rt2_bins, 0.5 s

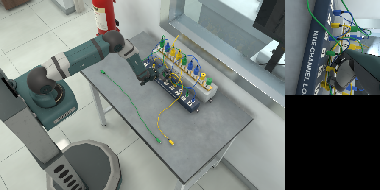R 717 -160 873, 44 -63 -64, 84 53 6, 2, tips 16 35 106, 18 58 108, 7 45 63. Base. Camera -70 -766 2125, 38 42 -82, 73 -68 -1

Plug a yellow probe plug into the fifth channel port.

0 130 126 130 128 128 128 255 128 129 127 128 127 127 128 128 127 128 128 128
